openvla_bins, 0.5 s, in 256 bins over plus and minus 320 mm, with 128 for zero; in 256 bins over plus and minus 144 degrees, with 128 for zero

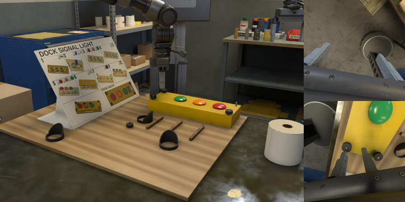R 43 -70 1217, 0 94 34, 1 34 -94, 34. L 559 -257 1205, 0 94 34, -100 0 -1, 110. Base. Camera 458, 0 -94 -34

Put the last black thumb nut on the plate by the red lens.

107 142 93 128 91 114 109 128 128 128 128 128 128 255 128 128 128
